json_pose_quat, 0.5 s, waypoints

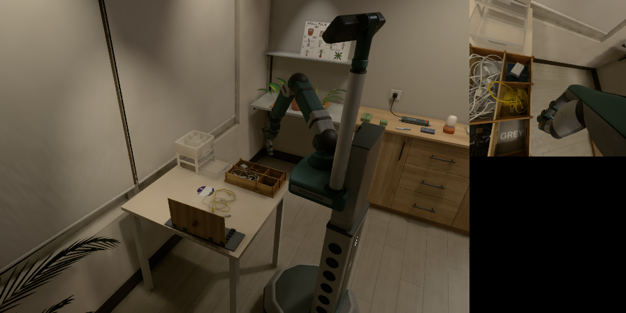R 484 -291 164, -40 30 -87, 70 -52 -50, 0, tips 15 41 124, 24 48 125, 6 50 125. Base. Camera -329 1239 1151, 50 -70 -51, -82 -58 0
{"arm": {"position": [0.484, -0.291, 0.164], "rotation": [0.230, -0.863, -0.435, 0.115], "gripper": 0.000, "thumb": [0.015, 0.041, 0.124], "index": [0.024, 0.048, 0.125], "middle": [0.006, 0.050, 0.125]}, "base": [0.000, 0.000, 0.000]}

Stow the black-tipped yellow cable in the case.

{"arm": {"position": [0.528, -0.182, 0.151], "rotation": [0.043, -0.884, -0.462, -0.056], "gripper": 0.025, "thumb": [0.015, 0.027, 0.124], "index": [0.025, 0.066, 0.125], "middle": [0.006, 0.066, 0.125]}}
